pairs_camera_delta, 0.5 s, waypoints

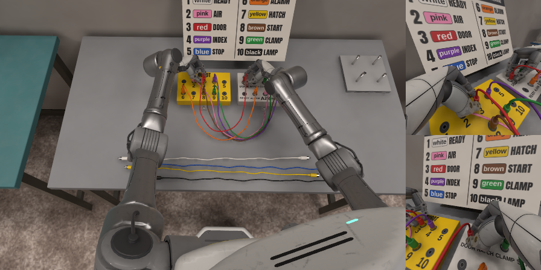R 177 -230 1164, -59 33 74, 2 -91 41, 4, tips 16 36 135, 18 63 136, 7 49 67, -11 47 60. L -1 -236 1164, 55 51 67, -34 86 -38, 3, tips 16 -36 134, 18 -63 136, 7 -47 73, -11 -44 66. Base. Camera 1040, 0 -40 -92

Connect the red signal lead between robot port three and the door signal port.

R: position x=+0 y=+0 z=+2 rotation rx=-0.1 ry=+0.1 rz=+0.0 grip=+8 thumb thumb_x=-1 thumb_y=-6 thumb_z=-1 index index_x=-1 index_y=+6 index_z=-1 middle middle_x=+0 middle_y=-3 middle_z=+5 ring ring_x=+0 ring_y=-1 ring_z=+5 | L: position x=-1 y=+0 z=+3 rotation rx=-0.1 ry=+0.0 rz=+0.0 grip=+8 thumb thumb_x=-1 thumb_y=+4 thumb_z=+0 index index_x=-2 index_y=-7 index_z=+0 middle middle_x=+0 middle_y=+0 middle_z=+6 ring ring_x=+0 ring_y=+1 ring_z=+5 | base forward=+0 left=+0 turn_left=+0.0
